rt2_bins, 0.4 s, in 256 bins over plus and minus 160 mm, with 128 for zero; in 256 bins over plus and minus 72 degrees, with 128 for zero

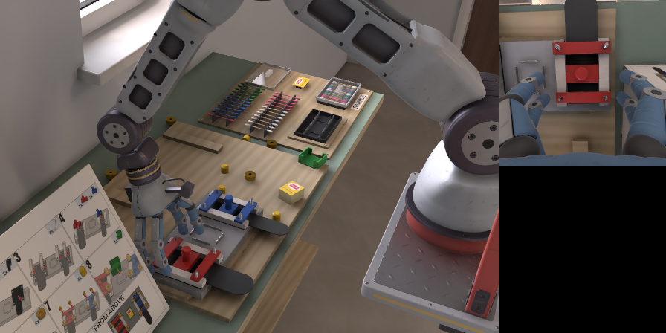R 712 165 66, -38 0 -93, 0 100 0, 107, tips 19 -62 147, 18 61 147, -18 61 147, -18 -61 147. Camera 245 1003 899, 30 -77 -56, -91 -40 6

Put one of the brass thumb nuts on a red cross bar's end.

0 127 101 152 132 124 133 83 128 139 128 128 119 128 128 119 128 128 138 128
